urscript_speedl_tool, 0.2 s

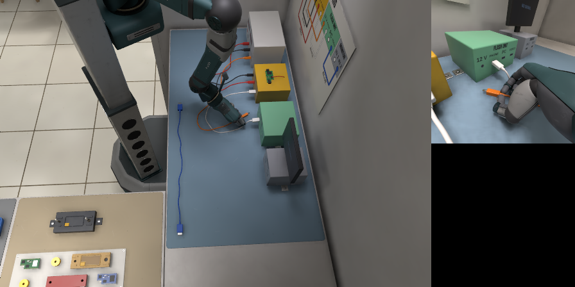R 121 1079 683, 52 83 20, 43 -5 -90, 0, tips 19 35 106, 19 56 108, 7 43 74. Base. Camera 1076, 1 88 47, 100 -1 0

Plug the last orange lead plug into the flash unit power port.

speedl(in_tool([0.000, 0.000, 0.000, 0.00, 0.00, 0.00]), a=5)
rq_move(254)
set_thumb([0.006, 0.046, -0.029])
set_index([0.014, -0.056, -0.034])
set_middle([0.000, 0.000, -0.013])
set_base([0.000, 0.000, 0.00])
